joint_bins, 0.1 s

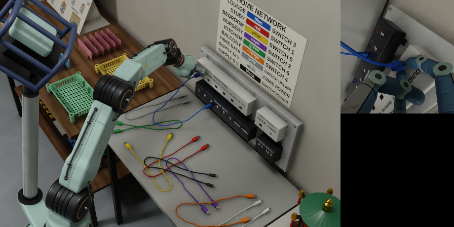R joints -28 26 68 -32 43 43, 666 253 228, 63 0 -78, 78 1 63, 31, tips 0 29 102, 16 15 145, -12 15 145. Torso joints 114. Base. Camera -269 -919 1465, 40 59 -70, 83 -56 1

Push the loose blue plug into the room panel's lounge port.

127 125 133 128 127 127 46 128 128 128 135 119 127 118 122 128 128 128 128 128
